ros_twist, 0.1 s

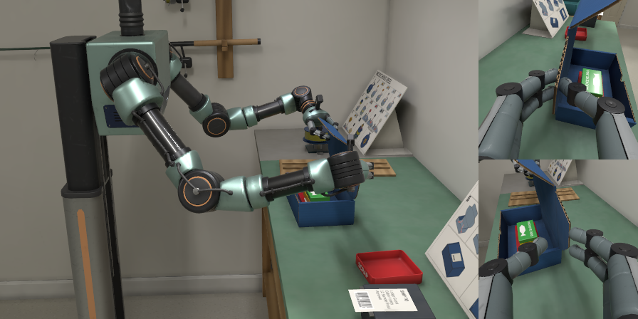R 617 -216 195, 26 91 -33, 97 -26 5, 25, tips 0 -21 146, 12 21 147, -12 20 147. L 626 156 178, 25 -91 -34, -97 -26 -2, 0, tips 0 8 145, 12 -6 147, -12 -8 146. Base. Camera 319 -1524 664, 1 95 -31, 100 -2 -2

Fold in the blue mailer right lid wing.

right_twist: {linear: {x: 0.022, y: 0.009, z: -0.006}, angular: {x: 0.02, y: -0.12, z: 0.05}}
right_gripper: {position: 0.025}
right_thumb: {thumb_x: 0.000, thumb_y: 0.000, thumb_z: 0.000}
right_index: {index_x: 0.000, index_y: 0.000, index_z: 0.000}
right_middle: {middle_x: 0.000, middle_y: 0.000, middle_z: 0.000}
left_twist: {linear: {x: 0.000, y: 0.000, z: 0.000}, angular: {x: 0.00, y: 0.00, z: 0.00}}
left_gripper: {position: 0.000}
left_thumb: {thumb_x: 0.000, thumb_y: 0.000, thumb_z: 0.000}
left_index: {index_x: 0.000, index_y: 0.000, index_z: 0.000}
left_middle: {middle_x: 0.000, middle_y: 0.000, middle_z: 0.000}
cmd_vel: {linear: {x: 0.000, y: 0.000}, angular: {z: 0.00}}
